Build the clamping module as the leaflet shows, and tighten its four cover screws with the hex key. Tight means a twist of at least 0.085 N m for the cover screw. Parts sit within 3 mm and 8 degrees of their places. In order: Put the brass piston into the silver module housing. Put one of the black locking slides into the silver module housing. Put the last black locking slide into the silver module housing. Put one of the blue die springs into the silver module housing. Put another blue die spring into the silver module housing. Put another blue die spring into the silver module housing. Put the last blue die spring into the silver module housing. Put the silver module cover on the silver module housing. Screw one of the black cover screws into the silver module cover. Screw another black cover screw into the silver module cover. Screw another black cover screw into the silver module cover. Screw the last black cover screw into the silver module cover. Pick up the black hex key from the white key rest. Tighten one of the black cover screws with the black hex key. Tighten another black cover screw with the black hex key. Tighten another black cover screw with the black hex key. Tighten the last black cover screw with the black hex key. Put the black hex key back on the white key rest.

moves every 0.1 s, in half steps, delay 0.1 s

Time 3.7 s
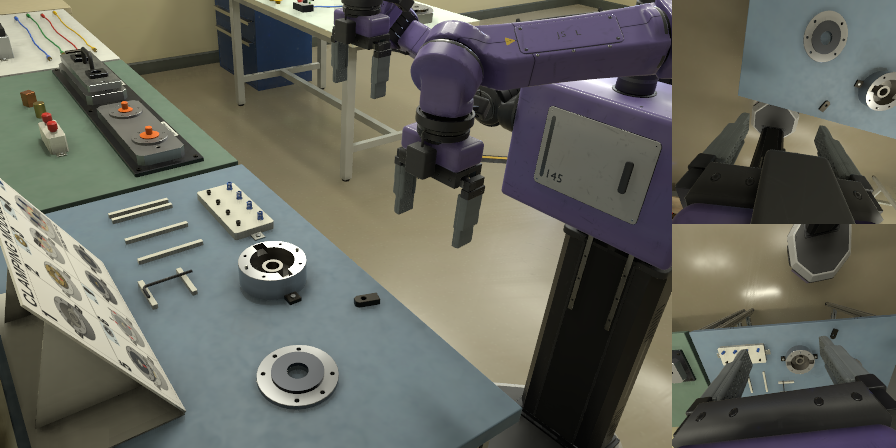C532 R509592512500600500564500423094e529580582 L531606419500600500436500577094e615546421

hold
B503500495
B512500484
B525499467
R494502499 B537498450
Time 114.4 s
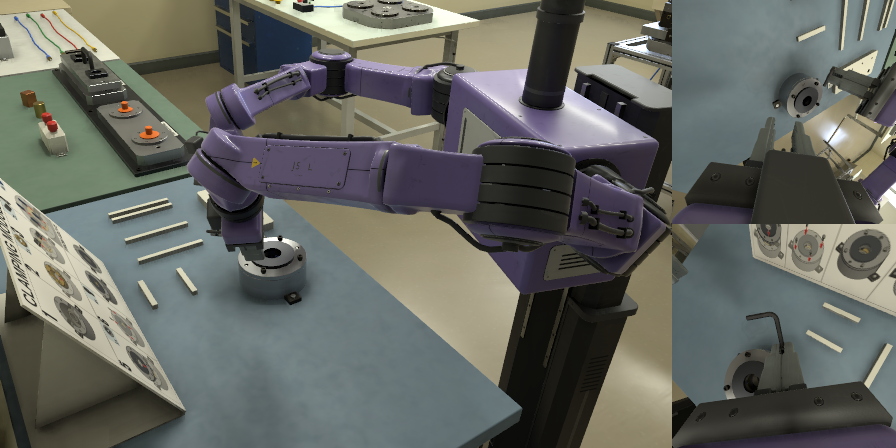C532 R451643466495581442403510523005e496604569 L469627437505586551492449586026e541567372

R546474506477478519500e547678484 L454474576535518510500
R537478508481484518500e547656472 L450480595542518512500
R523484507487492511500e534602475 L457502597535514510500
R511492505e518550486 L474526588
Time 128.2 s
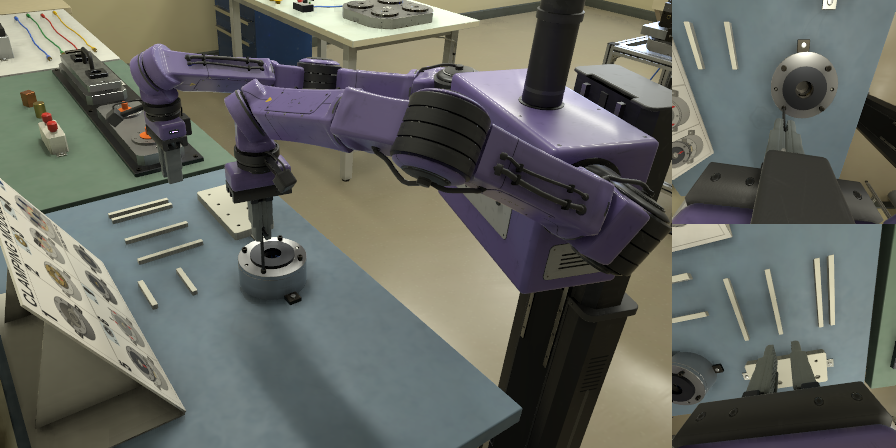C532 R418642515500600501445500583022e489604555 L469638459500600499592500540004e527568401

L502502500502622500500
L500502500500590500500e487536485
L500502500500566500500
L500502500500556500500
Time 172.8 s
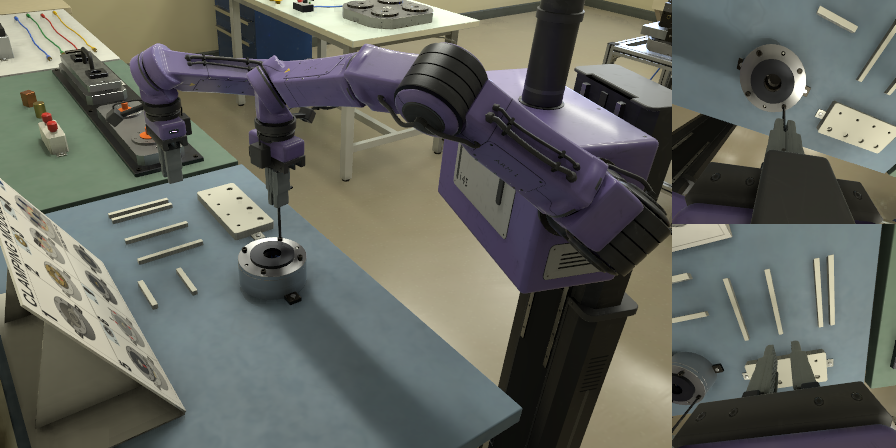C532 R418642515501600501445500583022e489605555 L474637484500600500424500565004e530562425

L500512498
L500512500
hold
hold
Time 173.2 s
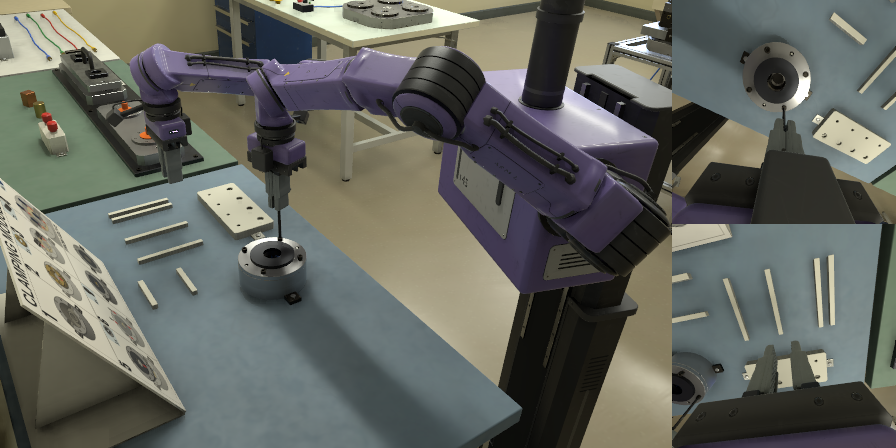C532 R418642515501600501445500583022e489605555 L474639484500600500420500560004e530563425

hold
L500502500500550500500e488514483
L500502500500600500500
L500502500500640500500e472538463
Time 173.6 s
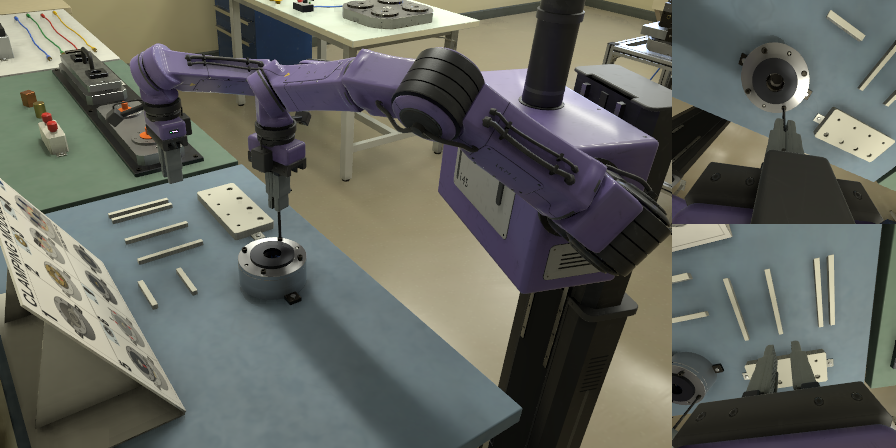C532 R418642515500600501445500583022e489605555 L474639484500600499427500569004e530563425

L500502500502652498500
L500502500502654498500e473546467
L500502500500656498500
L500502502500656500500e477550474
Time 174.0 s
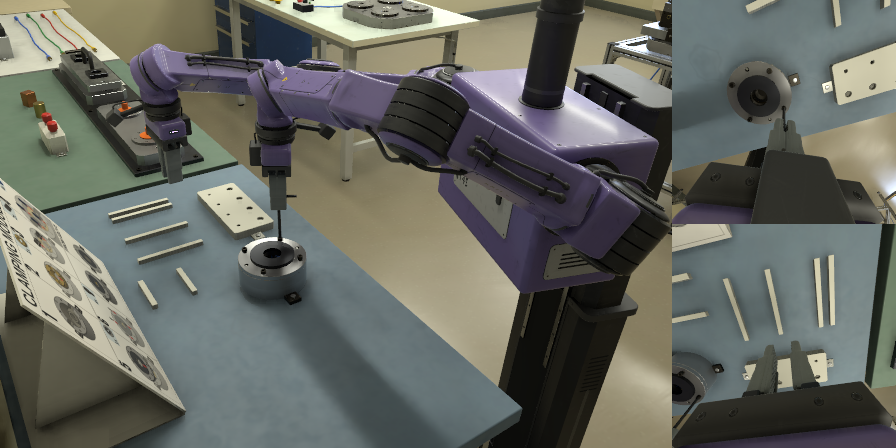C532 R418642515500600501445500583022e489605555 L474639484500600500504500600004e525569419

L500502502500656500500
L500502500500654500500e476558478
L500502500500654500500
L502502500500654500500
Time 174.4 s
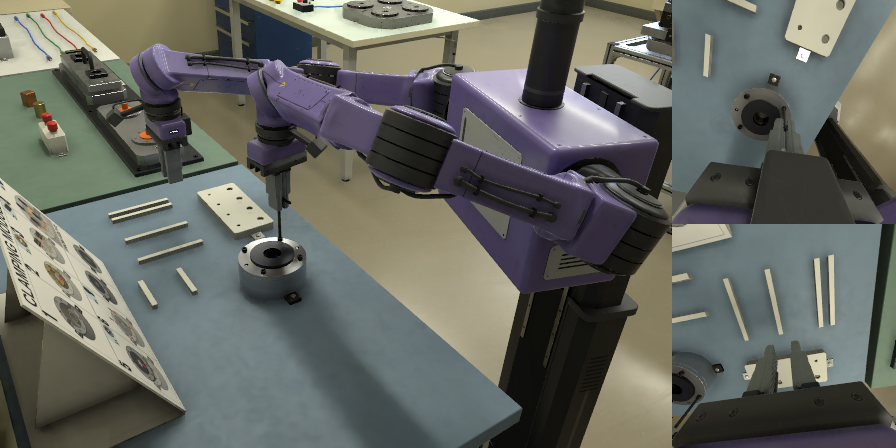C532 R418642515500600501445500583022e489605555 L474639484500600499573500568004e522577416

L502502500500656500500e484554488
L502502500500656500500
L500502500500650498500e490554491
L500502500502622498500
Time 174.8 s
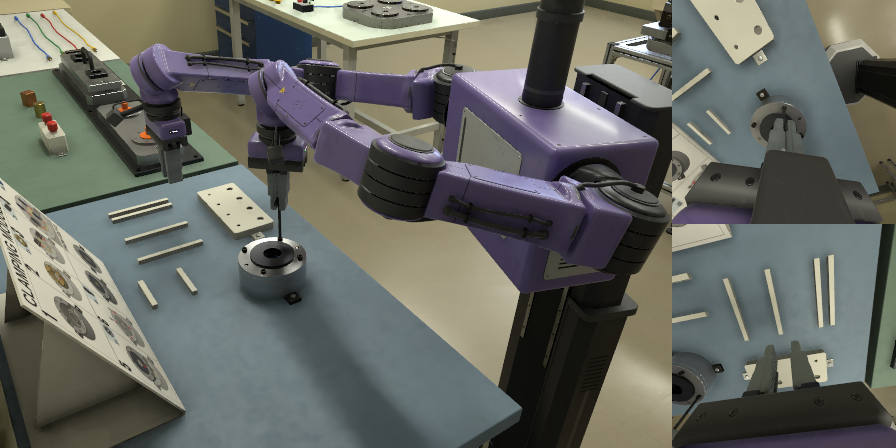C532 R418642515500600501445500583022e489605555 L474639484499600499599500487004e519585414

L500502500502590498500
L500502500502564500500e497524495
L500502500500554500500
L500502500500552500500
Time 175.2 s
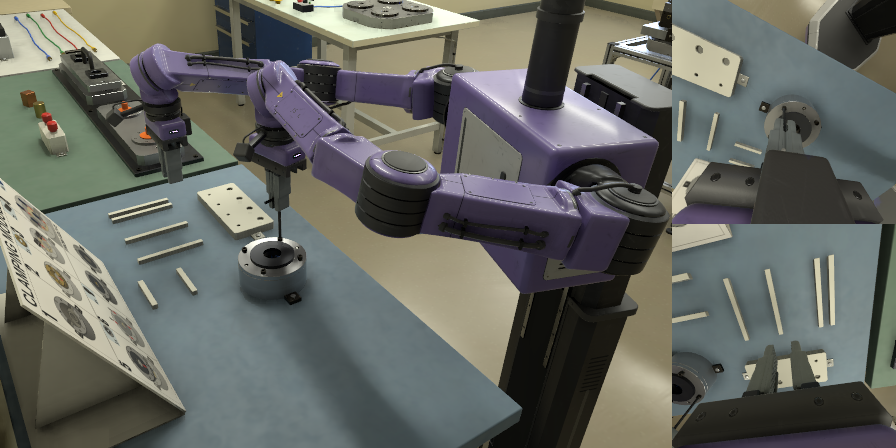C532 R418642515500600501445500583022e489605555 L474639484500600500572500430004e518591413

L500502500500552500500e498524498
L500502500500552500500
L500502500502552502500
L500502500500552500500
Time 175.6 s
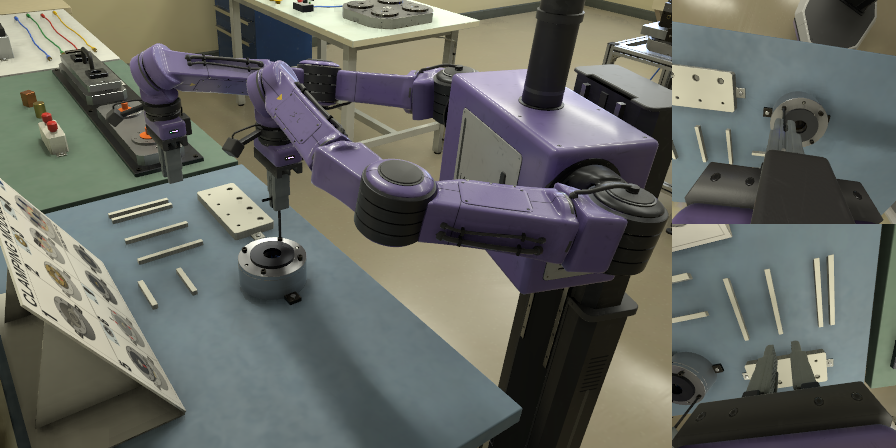C532 R418642515500600501445500583022e489605555 L474639484500600500548500412004e518594413

L500502500500550500500
L500502500500550500500e500522500
Re503492505 L500502500500550500500
L500502500502552500500
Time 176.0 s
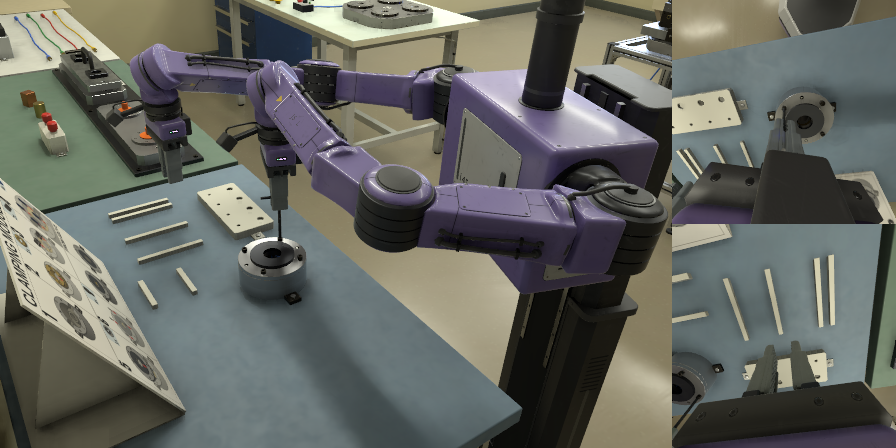C532 R418642515500600501445500583022e489605555 L474639484500600500524500403004e517597413

L500502500502552500500
L500502500502552500500e498524502
L500502500500550500500
L500502500500550500500
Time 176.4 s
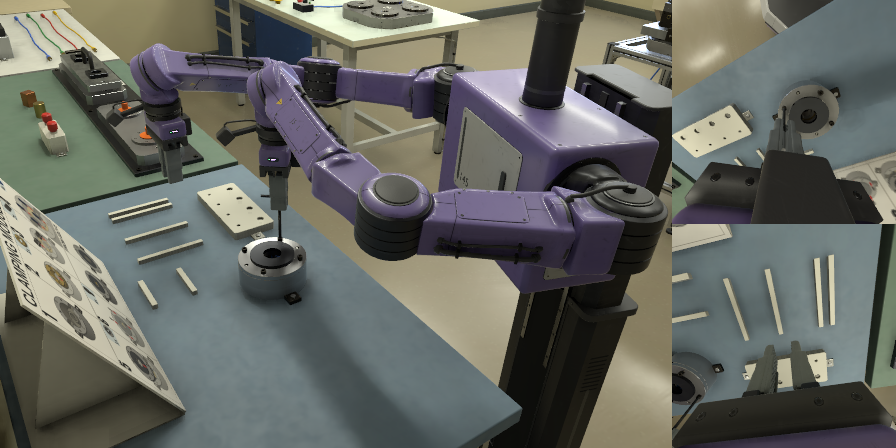C532 R418642515500600501445500583022e489604555 L474639484500600500491500400004e517600413

L500502500500548500500
L500502500500534500500
hold
L500502500500506500500
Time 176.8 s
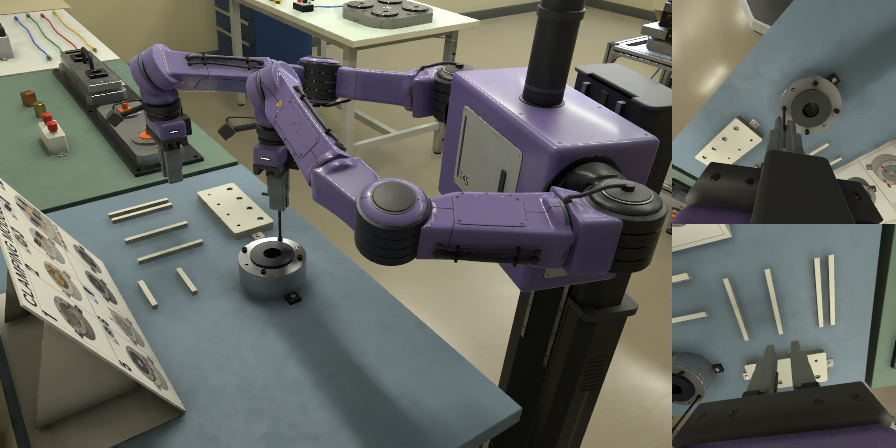C532 R418642515501600501445500583022e490603555 L474639484500600500466500406004e517602414

hold
hold
hold
L500502500500518500500e502516502
L500502500500538500500
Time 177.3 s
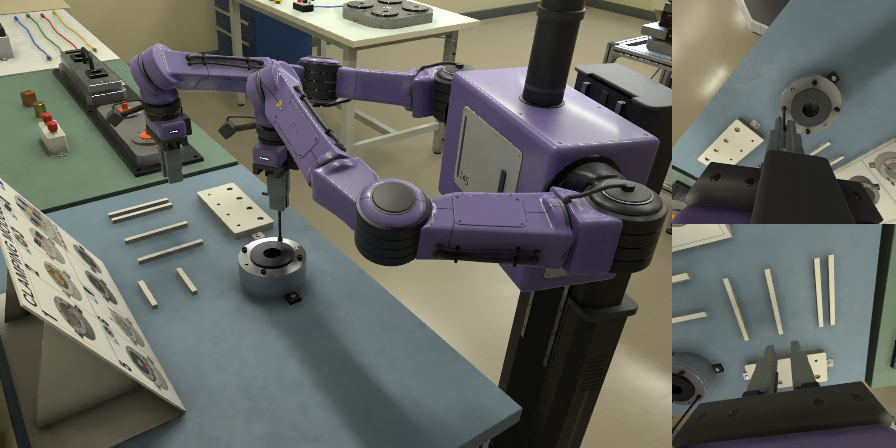C532 R418642515500600501445500583022e490603555 L474639484500600500465500406004e517602414

L500502500500554500500
L500502500502558498500
L500502500502558498500e500506498
L500502500500558500500
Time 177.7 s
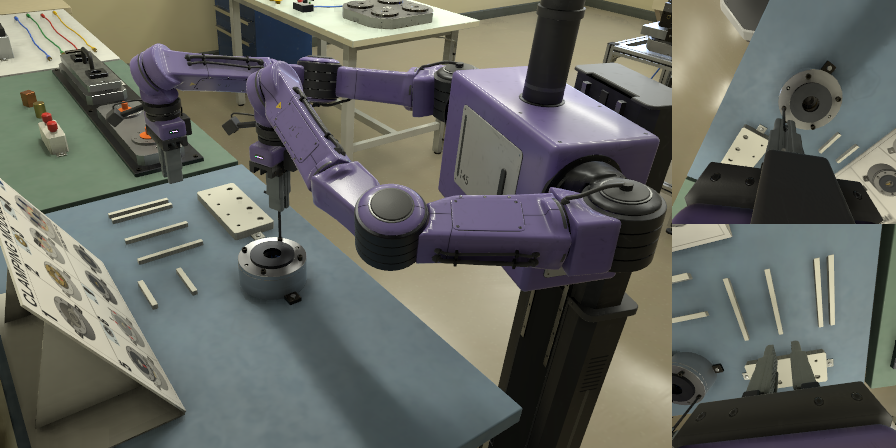C532 R418642515500600501445500583022e490603555 L474639484500600500443500418004e517605415

L500502500500560500500
L500502500500558500500
L500502500500548500500e500502502
L500500500500490500500e500498500
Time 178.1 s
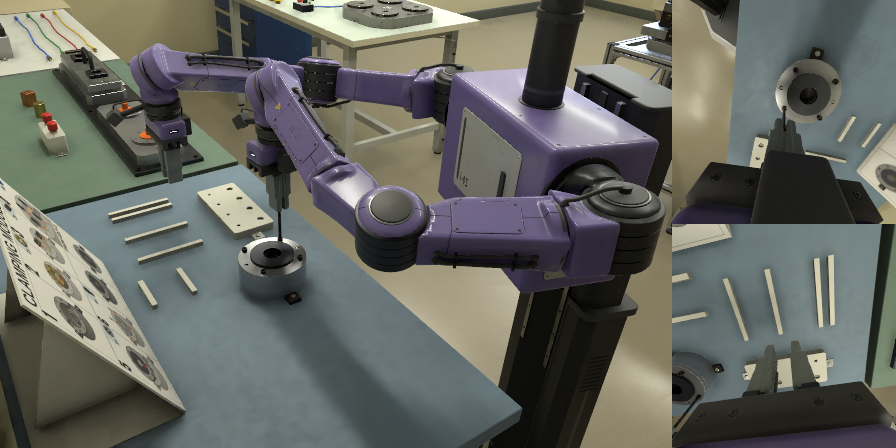C532 R418642515500600501445500583022e489604555 L474639484501600500419500441004e517606415

hold
hold
hold
hold
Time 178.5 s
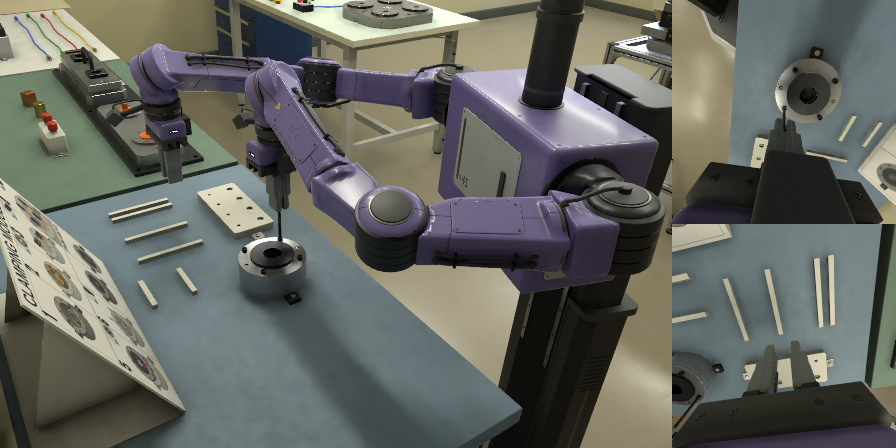C532 R418642515501600501445500583022e489604555 L474639484501600500421501438004e517606415

L502500498500508502500
L502502498500516502500
L502502498500522502500
L500502500500524500500
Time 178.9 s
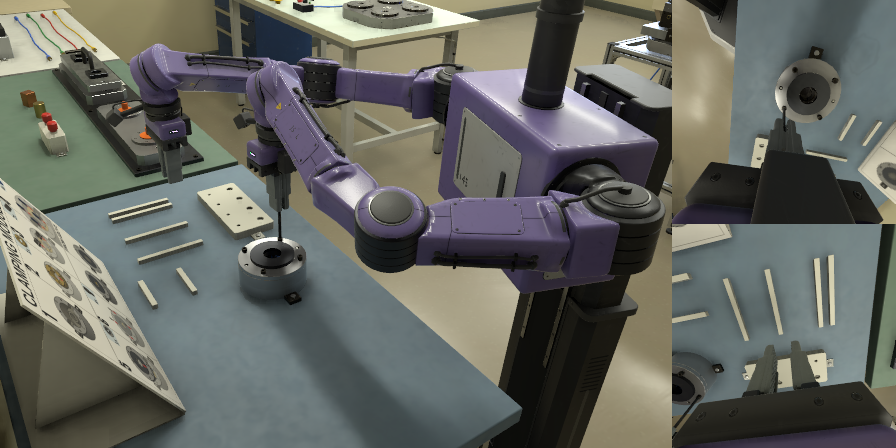C532 R418642515501600501445500583022e489604555 L474639484500600500420500440004e517606415

L500502500500522498500e500496500
L500502500500522498500
L500502498500520500500
L500500500500500500500
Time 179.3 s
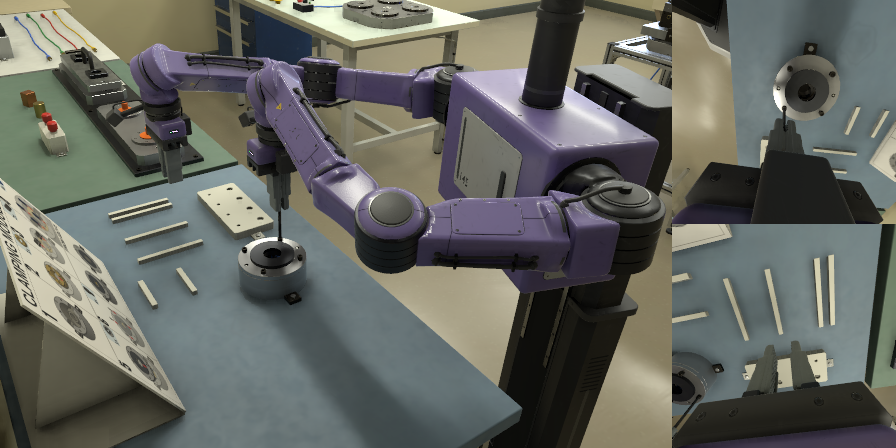C532 R418642515501600501445500583022e489604555 L474639484500600500414500449004e517606415

hold
hold
hold
hold
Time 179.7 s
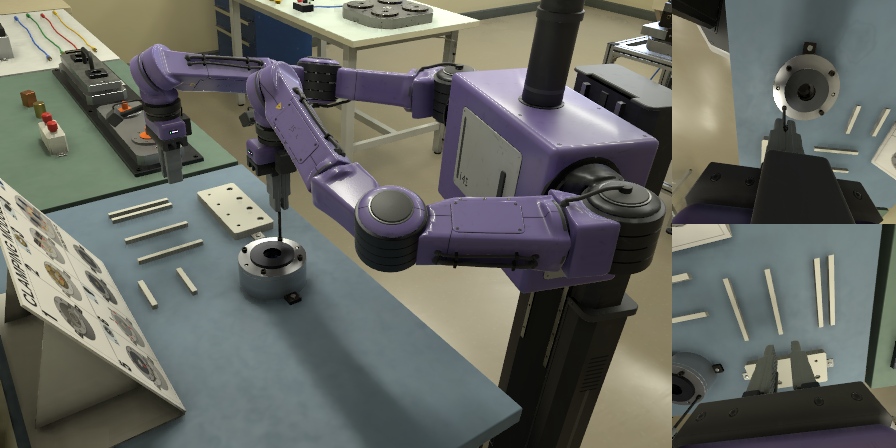C532 R418642515501600501445500583022e489604555 L474639484500600500413500451004e517605415

hold
L500494500
L500486500
L500478500
L502470500500496500500
L503470497502480502500e497478497
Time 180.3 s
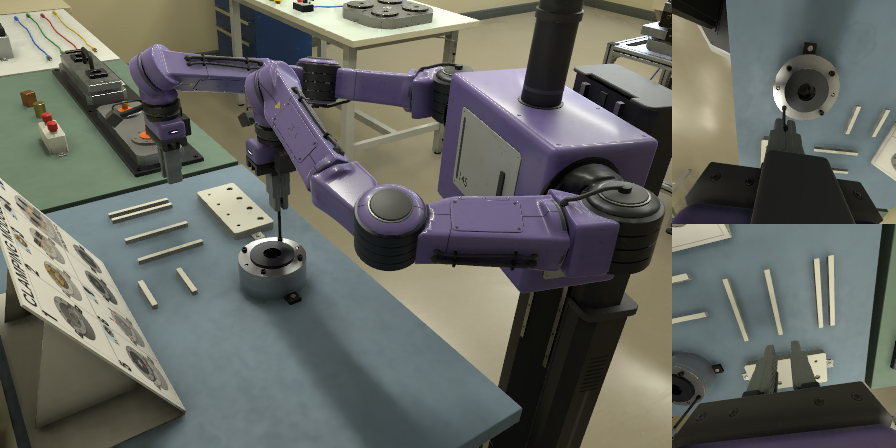C532 R418642515501600501445500583022e489604555 L474639484501600500413501450004e517604415

L505472495502456502500e501478488
L509492488500418500500e501476478
L507500487500386498500e502464472
L506502483500364498500e503452468
